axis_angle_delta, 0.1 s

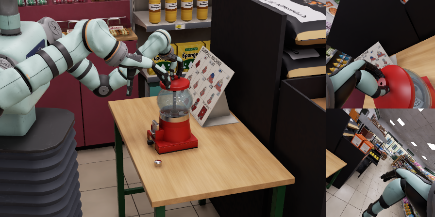R 468 -308 566, 19 12 -97, 97 16 21, 81, tips 13 -10 103, 18 89 104, 3 90 105. L 506 433 315, -4 2 -100, -59 -81 0, 20, tips 12 -23 104, 17 -54 105, 3 -57 105. Base. Camera 590 -1439 1037, -7 90 -42, 100 7 0

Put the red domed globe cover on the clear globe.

right position: 0.0 0.0 0.0; thumb: 0.0 0.0 0.0; index: 0.0 0.0 0.0; middle: 0.0 0.0 0.0
left position: 0.0 -0.1 -0.5; gripper: 0.5; thumb: 0.1 -1.3 -0.4; index: 0.0 0.7 -0.2; middle: 0.1 0.7 -0.2
base: 0.0 0.0 0.0
